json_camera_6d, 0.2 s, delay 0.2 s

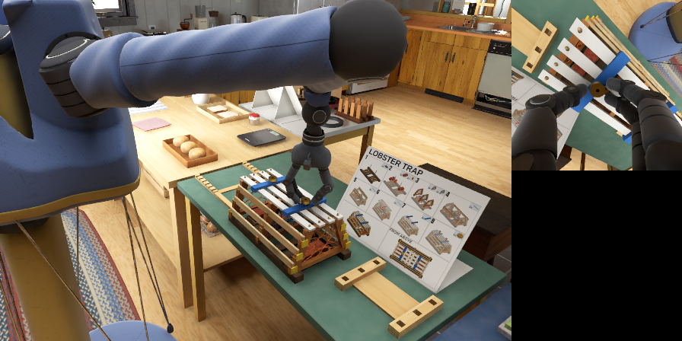R 151 78 1162, -4 88 47, -94 -19 28, 30, tips 0 -27 177, 15 25 178, -15 25 178. Camera 1575, 1 -89 -45
{"arm": {"position": [0.151, 0.078, 1.162], "rotation": [-0.334, 0.431, -0.838, -0.942, -0.187, 0.279], "gripper": 0.030, "thumb": [0.000, -0.027, 0.177], "index": [0.015, 0.025, 0.178], "middle": [-0.015, 0.025, 0.178]}}

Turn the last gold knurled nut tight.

{"arm": {"position": [0.151, 0.077, 1.164], "rotation": [0.432, 0.420, -0.798, -0.901, 0.167, -0.400], "gripper": 0.030, "thumb": [0.000, -0.026, 0.176], "index": [0.015, 0.025, 0.178], "middle": [-0.015, 0.025, 0.178]}}
